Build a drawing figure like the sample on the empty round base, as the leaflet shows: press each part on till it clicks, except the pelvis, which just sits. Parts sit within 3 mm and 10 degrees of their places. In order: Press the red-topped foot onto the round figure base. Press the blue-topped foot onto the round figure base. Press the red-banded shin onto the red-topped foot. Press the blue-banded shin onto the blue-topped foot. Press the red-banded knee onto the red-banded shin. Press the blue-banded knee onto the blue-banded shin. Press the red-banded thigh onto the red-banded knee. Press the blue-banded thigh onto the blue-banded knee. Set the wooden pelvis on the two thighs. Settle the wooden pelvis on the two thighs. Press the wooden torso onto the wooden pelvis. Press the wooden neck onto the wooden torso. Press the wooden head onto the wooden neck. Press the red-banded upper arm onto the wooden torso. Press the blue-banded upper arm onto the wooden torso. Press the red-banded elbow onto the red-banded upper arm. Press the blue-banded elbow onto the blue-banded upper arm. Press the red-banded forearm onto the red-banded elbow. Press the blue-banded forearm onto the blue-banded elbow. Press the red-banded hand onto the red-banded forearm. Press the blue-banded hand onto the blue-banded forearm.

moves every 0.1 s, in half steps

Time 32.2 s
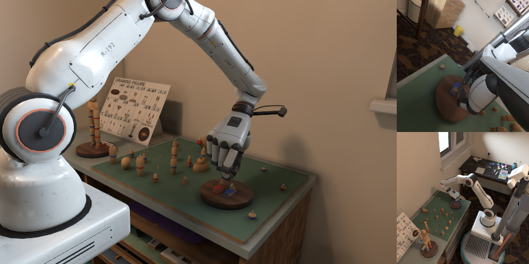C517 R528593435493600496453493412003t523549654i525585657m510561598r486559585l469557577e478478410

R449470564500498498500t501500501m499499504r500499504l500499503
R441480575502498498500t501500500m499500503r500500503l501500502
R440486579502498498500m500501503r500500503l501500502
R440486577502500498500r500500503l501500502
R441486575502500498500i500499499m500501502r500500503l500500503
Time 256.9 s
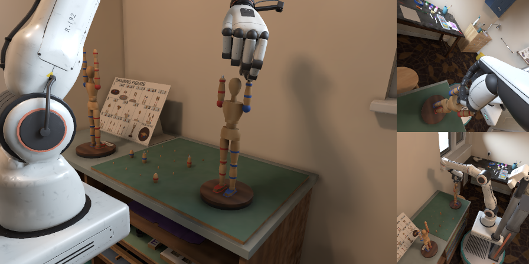C517 R535523428496600499503499400000t524556655i527575657m510565588r486561579l468559572e456457391

hold
hold
R496512499498500502500t502514493i502486492
R496506501498500500500t501500500i500499500
R496504501498500498500t500499500i500501500
R496500499496500497500t500498500i500502500
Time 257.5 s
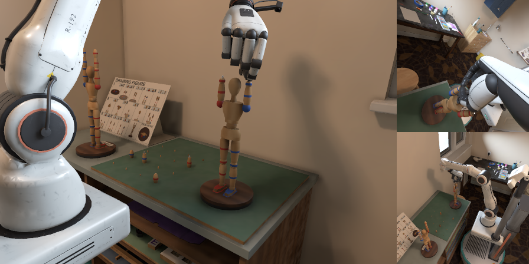C517 R535523429498600498503498400000t524555655i526575657m510565588r486561579l468559572e456457391

Rt500497500i500503500
R498494500t501500500i501500500
R498476500t500495500i499507500m500499505r500498503l501498503
R499458504t500490500i498512500m500499508r500496505l500499505
R506458527t500490500i498512500m499499508r500497509l501498508
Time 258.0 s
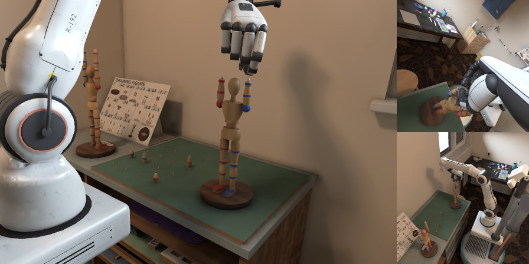C517 R534518429498600497503497400004t524549655i526584657m510564593r486559583l469558575e456457392

R511476555t500495500m499500508r500499506l501498506
R514518571500500500500m499499507r500500504l501500504
R516554576m500500503r500500503l501500502
R515568578502498498500m500500503r500500503l501500502
R515568578m500500503r500500503l500500502
